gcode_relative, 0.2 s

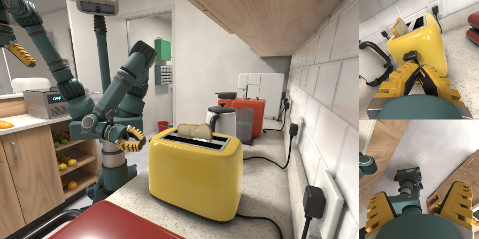R 460 -244 391, 0 0 -100, 0 -100 0, 87. L 613 143 144, 59 78 -23, 61 -61 -51, 0. Camera 1177 112 377, -92 28 -26, 29 96 0

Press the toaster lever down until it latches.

T1 G91 G1 X0.0 Y0.1 Z0.0
T2 G91 G1 X-5.1 Y6.7 Z32.0 A-10.4 B-10.5 C0.8 S0.0
